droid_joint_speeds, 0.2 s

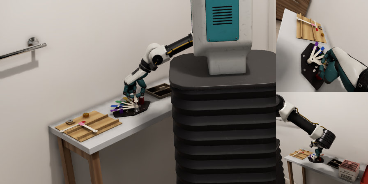R joints -28 53 101 49 -32 0, 329 -457 43, 0 0 -100, 99 16 0, 0, tips 18 35 106, 19 57 108, 6 44 68, -10 41 61, -21 40 55. Torso joints 445. Base. Camera 81 1389 840, 12 -92 -38, -99 -9 -9

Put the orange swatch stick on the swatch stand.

[0.05, -0.04, -0.05, 0.04, -0.02, -0.09, 1.00, 0.000, 0.000, 0.000, 0.000, 0.000, 0.000, 0.000, 0.000, 0.000, 0.000, 0.000, 0.000, 0.000, 0.000, 0.000, 0.000, 0.000, 0.000, 0.00]
